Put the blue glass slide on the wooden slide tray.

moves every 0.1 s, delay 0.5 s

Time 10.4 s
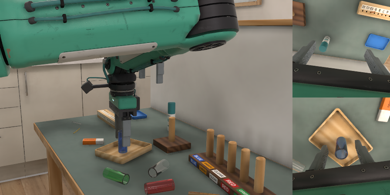C512 R487577462500600500468500595060e523498381 L506546518500600500454500589110e419511546

R500483499
hold
hold
hold
R500499499
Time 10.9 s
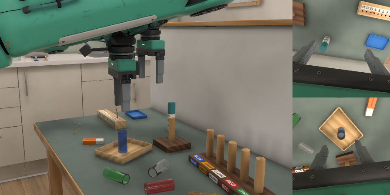C512 R487554462500600500468500595060e522484378 L506546517500600500454500589110e419511546

hold
hold
hold
hold
hold
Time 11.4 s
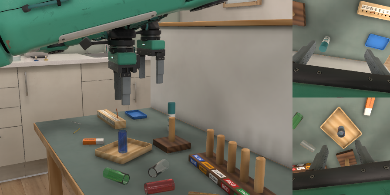C512 R487551462500600500468500595060e522482377 L506546517500600500454500589110e419511546

hold
hold
hold
hold
hold
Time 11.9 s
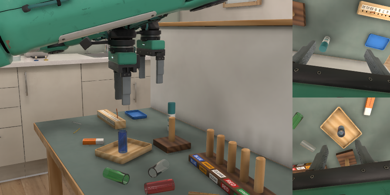C512 R487551463500600500468500595060e522482377 L506546517500600500454500589110e419511546

done
